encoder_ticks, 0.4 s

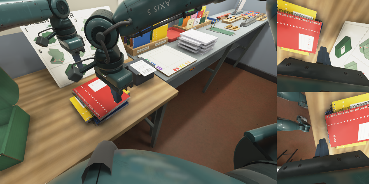R joints 126 15 -114 108 -59 69 -42, 365 -13 107, -1 0 -100, 85 53 -1, 0. L joints 108 16 -109 58 113 -87 -19, 585 120 115, -1 -1 -100, 85 53 -1, 0. Torso joints 268. Base. Head -14 46. Camera 107 -19 397, 67 -17 -72, -24 -97 0
3478,2214,752,3278,1381,2835,1571,0,3274,2229,803,2710,3331,1055,1832,0,268,0,0,2048,1888,2573

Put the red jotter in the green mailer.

3447,2193,714,3278,1346,2786,1581,0,3237,2250,793,2759,3304,1105,1856,0,269,0,0,2048,1889,2572
